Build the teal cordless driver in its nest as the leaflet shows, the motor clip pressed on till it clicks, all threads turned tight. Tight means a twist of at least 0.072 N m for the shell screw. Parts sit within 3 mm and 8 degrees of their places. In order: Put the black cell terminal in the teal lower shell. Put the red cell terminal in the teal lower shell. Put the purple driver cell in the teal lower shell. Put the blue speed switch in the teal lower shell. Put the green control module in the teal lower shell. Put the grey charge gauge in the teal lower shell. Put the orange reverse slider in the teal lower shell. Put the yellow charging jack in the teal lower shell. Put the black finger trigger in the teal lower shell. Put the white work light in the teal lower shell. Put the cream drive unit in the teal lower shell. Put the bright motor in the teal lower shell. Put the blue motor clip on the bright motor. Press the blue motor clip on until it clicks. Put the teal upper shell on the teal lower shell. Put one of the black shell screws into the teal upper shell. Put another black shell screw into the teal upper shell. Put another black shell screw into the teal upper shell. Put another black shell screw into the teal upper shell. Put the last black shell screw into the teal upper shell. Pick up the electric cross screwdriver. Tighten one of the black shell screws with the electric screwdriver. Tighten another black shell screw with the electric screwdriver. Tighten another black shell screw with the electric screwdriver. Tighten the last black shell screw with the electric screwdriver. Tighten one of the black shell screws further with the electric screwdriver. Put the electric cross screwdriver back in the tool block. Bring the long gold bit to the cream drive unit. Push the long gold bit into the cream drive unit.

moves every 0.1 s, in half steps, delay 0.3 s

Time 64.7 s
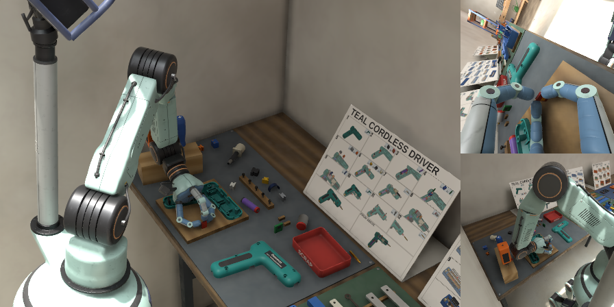C536 R483805584547542423478591536015t500486631i515507632m485507632e453696603

hold
hold
hold
hold
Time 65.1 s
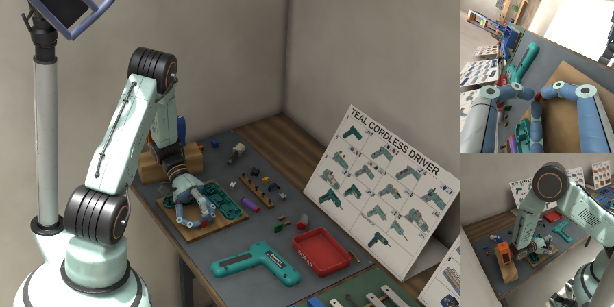C536 R483805584547542423478591536015t500486631i515507632m485507632e453696603

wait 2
Rt500498501i498501499m502501499
R502500499t500495501i502503500m498503500
Rt500493502i503504501m497504501
R500500500i504503501m496503501
Rm498502501
Ri501500500
hold
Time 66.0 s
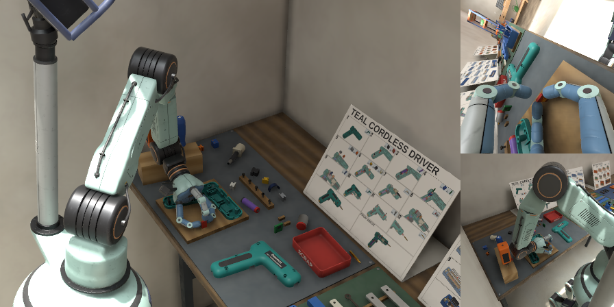C536 R484805584547542423478591536023t500480632i517510632m483509632e453696603

hold
hold
R499496503
R498490505
